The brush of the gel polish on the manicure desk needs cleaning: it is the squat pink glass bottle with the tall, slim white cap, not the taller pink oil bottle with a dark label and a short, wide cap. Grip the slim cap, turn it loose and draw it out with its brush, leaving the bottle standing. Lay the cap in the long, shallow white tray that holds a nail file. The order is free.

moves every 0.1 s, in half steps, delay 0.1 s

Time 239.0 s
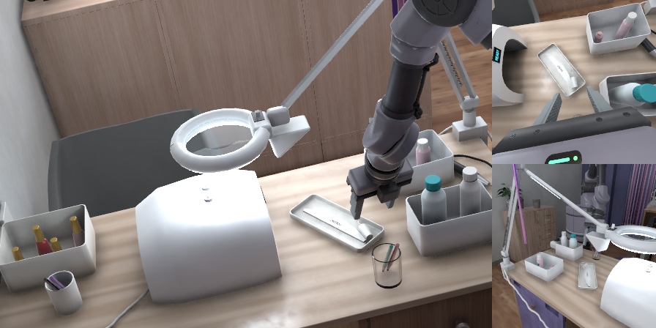C535 R523758564487590542595500531060e556623516

hold
hold
hold
hold
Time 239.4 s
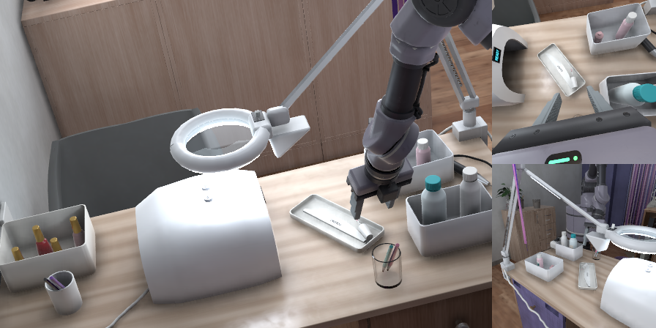C535 R523758564487590542595500531060e556623516

done
